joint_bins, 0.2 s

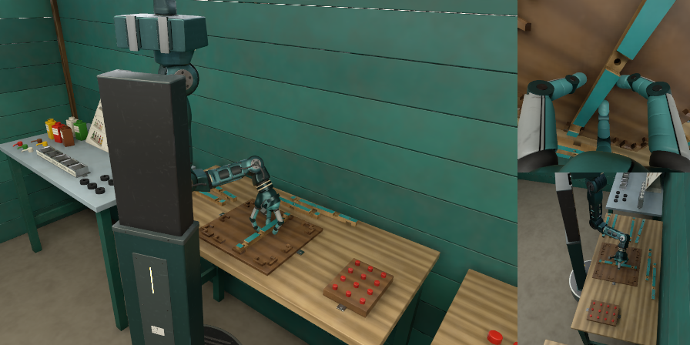R joints 49 -7 106 -37 -81 -116, 214 -259 29, -1 0 -100, 40 92 -1, 48, tips 0 -38 152, 26 15 151, -25 15 151. Torso joints 821. Base. Camera -981 -561 836, 87 25 -43, 28 -96 2

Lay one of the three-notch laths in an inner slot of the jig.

125 130 144 129 113 118 100 128 131 128 125 126 128 130 126 128 128 128 128 128
